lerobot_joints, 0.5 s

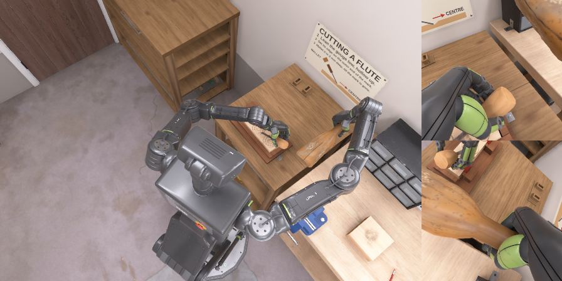R joints 102 30 -101 43 112 -88 -57, 599 -296 1089, -16 -37 -91, 30 87 -40, 0, tips 13 46 120, 21 43 123, 4 46 123, -12 47 122, -27 47 108. L joints 61 17 -68 97 53 -64 57, 473 -100 983, -23 -38 -90, -91 42 6, 32, tips 15 -21 124, 19 -69 126, 4 -67 126, -12 -63 122, -27 -64 109. Torso joints 479. Base. Camera -173 -203 2278, 33 26 -91, 59 -81 -2
{"right_j1.pos": 101.6, "right_j2.pos": 30.1, "right_j3.pos": -101.0, "right_j4.pos": 43.4, "right_j5.pos": 112.4, "right_j6.pos": -87.9, "right_j7.pos": -57.4, "right_grip.pos": 0, "right_thumb_x.pos": 13.1, "right_thumb_y.pos": 46.4, "right_thumb_z.pos": 120.2, "right_index_x.pos": 20.5, "right_index_y.pos": 43.2, "right_index_z.pos": 122.6, "right_middle_x.pos": 4.0, "right_middle_y.pos": 46.3, "right_middle_z.pos": 123.1, "right_ring_x.pos": -12.4, "right_ring_y.pos": 46.7, "right_ring_z.pos": 121.9, "right_little_x.pos": -26.7, "right_little_y.pos": 47.0, "right_little_z.pos": 107.9, "left_j1.pos": 61.2, "left_j2.pos": 17.3, "left_j3.pos": -68.1, "left_j4.pos": 97.0, "left_j5.pos": 53.3, "left_j6.pos": -64.0, "left_j7.pos": 56.7, "left_grip.pos": 33, "left_thumb_x.pos": 15.1, "left_thumb_y.pos": -21.2, "left_thumb_z.pos": 124.3, "left_index_x.pos": 19.4, "left_index_y.pos": -68.9, "left_index_z.pos": 125.5, "left_middle_x.pos": 3.8, "left_middle_y.pos": -67.4, "left_middle_z.pos": 125.5, "left_ring_x.pos": -12.4, "left_ring_y.pos": -63.0, "left_ring_z.pos": 121.5, "left_little_x.pos": -27.5, "left_little_y.pos": -64.2, "left_little_z.pos": 109.3, "t1.pos": 479.0, "forward.pos": 0.0, "left.pos": 0.0, "turn_left.pos": 0.0}

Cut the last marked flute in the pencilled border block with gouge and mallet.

{"right_j1.pos": 99.5, "right_j2.pos": 30.8, "right_j3.pos": -100.0, "right_j4.pos": 44.7, "right_j5.pos": 113.4, "right_j6.pos": -84.1, "right_j7.pos": -55.6, "right_grip.pos": 0, "right_thumb_x.pos": 27.9, "right_thumb_y.pos": 82.1, "right_thumb_z.pos": 97.3, "right_index_x.pos": 17.7, "right_index_y.pos": 13.6, "right_index_z.pos": 100.7, "right_middle_x.pos": 5.3, "right_middle_y.pos": 36.5, "right_middle_z.pos": 116.8, "right_ring_x.pos": -12.4, "right_ring_y.pos": 47.4, "right_ring_z.pos": 121.8, "right_little_x.pos": -26.4, "right_little_y.pos": 46.9, "right_little_z.pos": 107.7, "left_j1.pos": 61.2, "left_j2.pos": 17.0, "left_j3.pos": -68.3, "left_j4.pos": 97.0, "left_j5.pos": 52.9, "left_j6.pos": -64.1, "left_j7.pos": 57.0, "left_grip.pos": 18, "left_thumb_x.pos": 17.6, "left_thumb_y.pos": -59.2, "left_thumb_z.pos": 110.3, "left_index_x.pos": 19.9, "left_index_y.pos": -46.5, "left_index_z.pos": 118.4, "left_middle_x.pos": 4.3, "left_middle_y.pos": -57.7, "left_middle_z.pos": 121.8, "left_ring_x.pos": -11.9, "left_ring_y.pos": -58.2, "left_ring_z.pos": 119.9, "left_little_x.pos": -27.5, "left_little_y.pos": -64.2, "left_little_z.pos": 109.3, "t1.pos": 479.1, "forward.pos": -0.1, "left.pos": -0.1, "turn_left.pos": 0.0}
